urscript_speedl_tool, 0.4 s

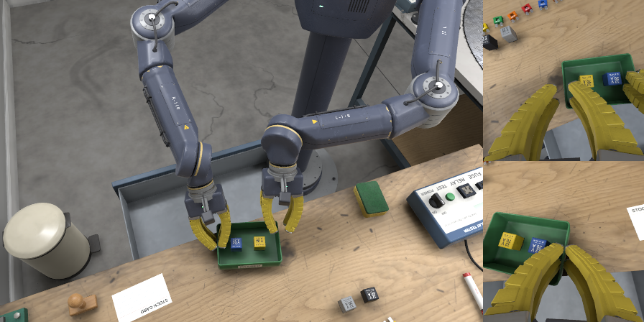R -33 881 314, 24 80 -55, -97 17 -18, 1. L 123 836 342, 4 83 -56, -100 1 -6, 19. Camera 1809, 3 84 54, 100 -3 0

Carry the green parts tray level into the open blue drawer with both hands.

speedl(in_tool([0.000, 0.000, 0.000, -0.38, 0.00, -0.03]), a=5) # right
rq_move(255) # right
speedl(in_tool([0.002, 0.002, 0.005, 0.00, 0.00, 0.00]), a=5) # left
rq_move(214) # left
